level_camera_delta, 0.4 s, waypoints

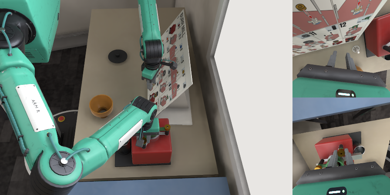R -7 961 526, 0 100 0, -100 0 -6, 24. L 27 965 814, -1 100 -1, -43 -1 -90, 30. Base. Camera 1887, 0 79 61, 100 0 0

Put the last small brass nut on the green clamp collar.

R500500499500508500515 L500500500 B500500500
